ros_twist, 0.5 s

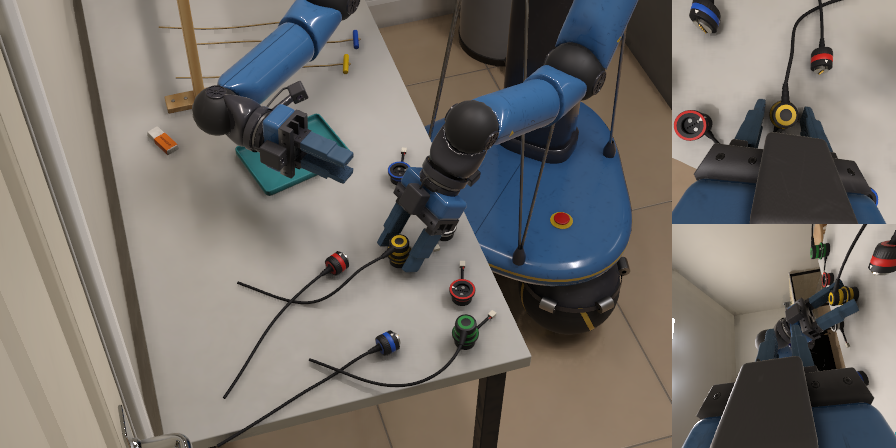R 685 -21 146, 3 100 -3, 3 -3 -100, 22. L 696 81 21, 51 -24 -83, -43 -90 0, 52. Camera 1650 583 1311, -56 -36 -75, -50 87 -4

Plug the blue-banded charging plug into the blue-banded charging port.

right_twist: {linear: {x: 0.033, y: 0.014, z: 0.000}, angular: {x: -0.08, y: -0.30, z: -0.20}}
right_gripper: {position: 0.022}
left_twist: {linear: {x: 0.017, y: 0.050, z: 0.122}, angular: {x: -0.01, y: -0.02, z: -0.06}}
left_gripper: {position: 0.052}
